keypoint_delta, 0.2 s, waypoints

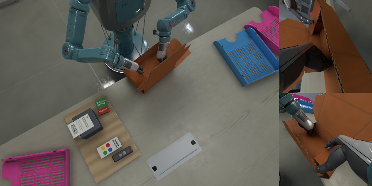R -31 906 473, 9 95 31, 90 5 -43, 76, tips 15 1 125, 22 93 126, 5 92 125. L 160 976 547, 40 89 -20, 42 2 91, 0, tips 13 -39 124, 19 -49 124, 3 -52 125. Base. Camera 1744, 0 94 33, 100 0 0

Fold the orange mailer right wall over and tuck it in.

R515496498490493503474510496t499501500m499501500 L501509499500501504500502504t506469486i501515492m501511494
